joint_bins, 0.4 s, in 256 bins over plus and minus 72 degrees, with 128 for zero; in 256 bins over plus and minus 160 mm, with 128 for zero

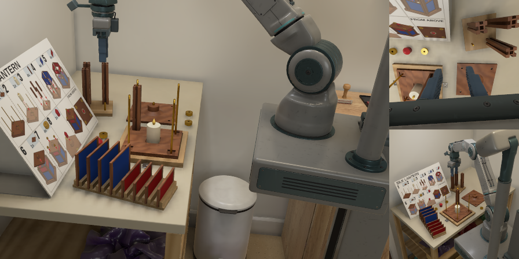R joints 17 44 5 72 -4 64 -27, 663 -146 222, 0 0 -100, 28 -96 -1, 40. Torso joints 549. Base. Camera 171 1045 619, 14 -89 -44, -98 -20 8

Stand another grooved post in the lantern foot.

128 156 129 80 126 148 118 99 128 128 128 128
